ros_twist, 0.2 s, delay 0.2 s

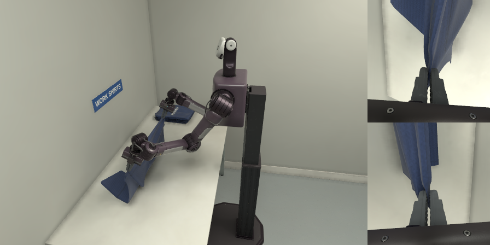R 550 -246 1049, 42 0 -91, 91 0 42, 4. L 550 390 1047, 42 0 -91, -91 0 -42, 4. Base. Camera -30 1402 1909, 22 -86 -47, -97 -23 -4

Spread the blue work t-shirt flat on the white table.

right_twist: {linear: {x: -0.076, y: 0.001, z: -0.054}, angular: {x: 0.02, y: -0.07, z: 0.00}}
right_gripper: {position: 0.000}
left_twist: {linear: {x: -0.075, y: -0.002, z: -0.056}, angular: {x: 0.01, y: -0.07, z: 0.00}}
left_gripper: {position: 0.002}
cmd_vel: {linear: {x: 0.000, y: 0.000}, angular: {z: 0.00}}
